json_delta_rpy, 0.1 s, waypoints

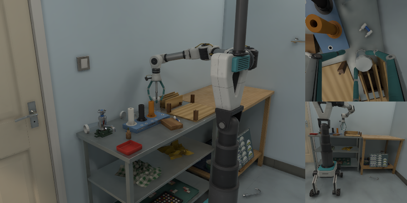R 688 -185 921, 0 0 -100, 71 -71 -1, 73, tips 0 -47 200, 36 21 200, -35 20 200. Base. Camera -604 1181 1506, 66 -68 -30, -72 -69 -1

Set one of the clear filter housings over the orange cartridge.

{"arm": {"position": {"x": 3.3, "y": -3.2, "z": 0.4}, "rotation": {"roll": 0.0, "pitch": 0.1, "yaw": 0.1}, "grip": 0.43, "thumb": {"thumb_x": 0.0, "thumb_y": 2.5, "thumb_z": 0.0}, "index": {"index_x": 3.8, "index_y": 1.9, "index_z": 0.0}, "middle": {"middle_x": -3.7, "middle_y": 2.9, "middle_z": 0.0}}}
